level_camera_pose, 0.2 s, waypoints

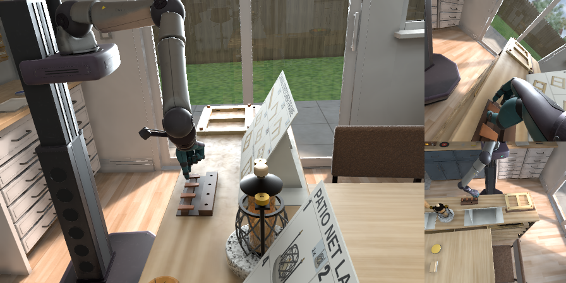R -114 518 910, 0 100 -1, 9 1 100, 13, tips 15 27 124, 15 67 125, 6 43 75, -10 40 66, -21 39 59. Base. Camera 552, -3 42 91, 100 7 0
R472629477500600499509501600013t500500500i500500500m500500500r500500500l500500500 B500500500

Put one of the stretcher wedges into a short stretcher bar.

R471631478500600499509501600014r500499500l500499500
